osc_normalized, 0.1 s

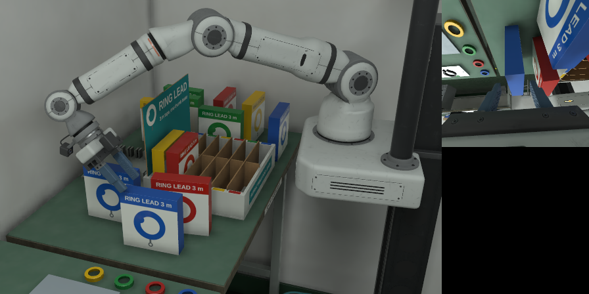R 545 358 167, -65 5 -76, -8 -100 0, 54. Base. Camera 98 1380 772, 19 -88 -43, -98 -22 1

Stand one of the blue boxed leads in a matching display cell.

[0.000, -0.003, -0.063, 0.000, 0.001, -0.007, 0.01, 0.000, 0.000, 0.000]
